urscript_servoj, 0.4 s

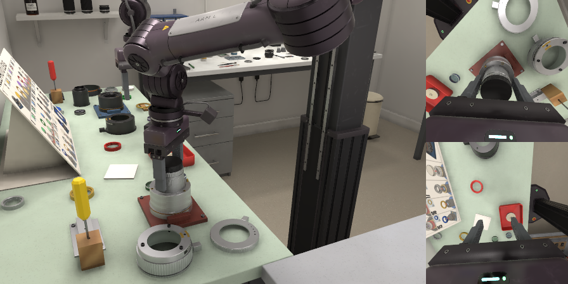R joints 87 49 -114 114 -67 -13 63, 386 -199 181, 0 0 -100, -100 1 0, 62. L joints 52 30 -82 89 -75 -32 98, 407 102 87, 0 0 -100, 70 72 0, 68. Torso joints 917. Base. Camera 611 774 471, -38 -84 -40, -91 41 1
servoj([1.5248, 0.8606, -1.9892, 1.9972, -1.1627, -0.2186, 1.1071]) # right
rq_move(111) # right
servoj([0.9030, 0.5287, -1.4370, 1.5556, -1.3142, -0.5603, 1.7097]) # left
rq_move(97) # left
set_torso([0.917])
set_base([0.000, 0.000, 0.0000])

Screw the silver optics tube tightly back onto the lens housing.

servoj([0.9012, 0.5265, -1.4359, 1.5541, -1.3143, -0.5622, 1.7208]) # left
rq_move(162) # left
set_base([0.000, 0.000, 0.0001])
